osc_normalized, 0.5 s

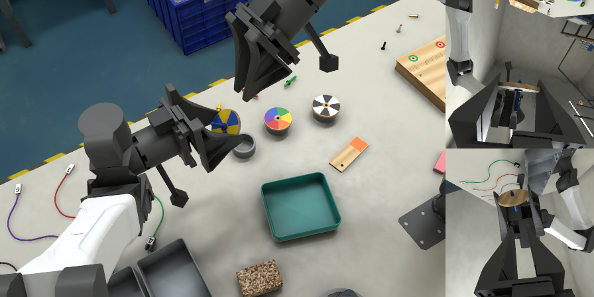R 319 -17 255, -7 84 -53, -100 -3 10, 21. L 317 20 184, 3 -100 -2, 99 3 -11, 59. Camera -22 172 710, 50 -21 -84, -48 -87 -7

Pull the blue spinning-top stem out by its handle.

[0.041, 0.216, -0.181, 0.039, 0.006, -0.016, 0.43, 0.000, 0.000, 0.000, 0.000, 0.000, 0.000, -0.45]
